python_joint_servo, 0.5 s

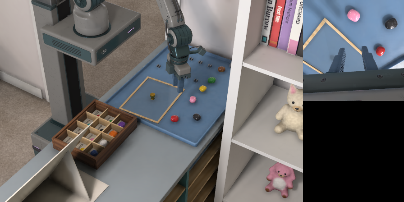R joints 0 39 -20 99 17 46 97, 575 -134 95, 0 0 -100, 81 -58 0, 33. Torso joints 492. Base. Camera 1302 -1418 1291, -42 63 -65, 84 55 0
arm.servo_j([0.005, 0.676, -0.344, 1.720, 0.302, 0.796, 1.699])
arm.gripper.move(0.033)
torso.move(0.492)
base.move(0.000, 0.000, 0.000)

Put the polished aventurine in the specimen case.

arm.servo_j([-0.269, 0.717, -0.400, 1.668, 0.357, 0.824, 2.120])
